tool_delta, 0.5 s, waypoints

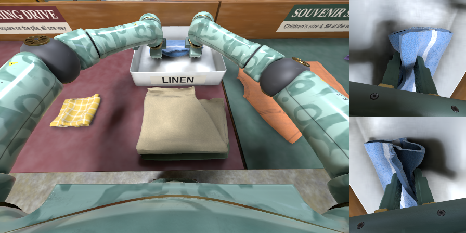R 91 371 583, 1 76 65, 0 65 -76, 21. L -82 374 580, 0 76 65, 0 -65 76, 22. Base. Head 0 62. Camera 405, 0 88 47, 100 0 0

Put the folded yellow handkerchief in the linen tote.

R500499496493500500509 L499501496507500500508 B500500500
